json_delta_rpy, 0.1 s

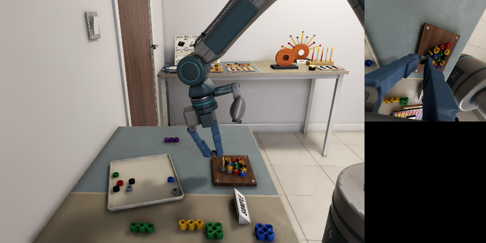R 463 -115 69, -25 -2 -97, -96 -10 25, 16. Base. Camera 426 544 432, 19 -91 -38, -98 -19 -3

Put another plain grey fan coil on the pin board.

{"arm": {"position": {"x": -6.3, "y": 1.0, "z": -3.3}, "rotation": {"roll": 0.0, "pitch": 0.1, "yaw": 0.3}, "grip": 0.14}}
